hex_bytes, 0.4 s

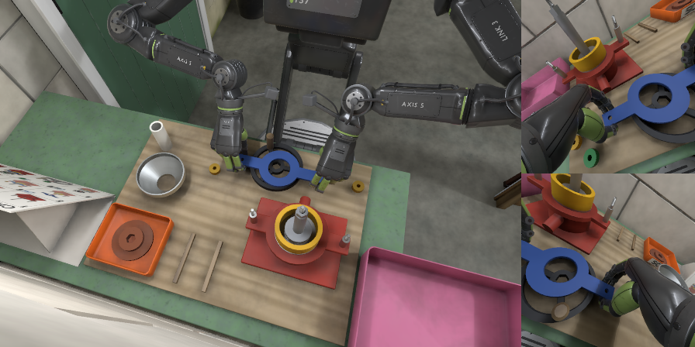R -73 746 428, 16 99 -5, -28 0 -96, 25, tips 14 26 124, 24 66 125, 7 66 125, -10 41 58, -21 41 53. L 119 745 374, -16 99 4, 27 0 96, 25, tips 15 -25 124, 23 -66 125, 6 -65 125, -9 -40 58, -21 -40 53. Base. Camera 787, -3 89 46, 100 3 0

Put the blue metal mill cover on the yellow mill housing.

89B7F1472800800800E3D8008008008008008008008008007F78197E17F780E7E288680047A800800800E3F8008008008008008008008008007F77E97E37FD7F57E9800800800
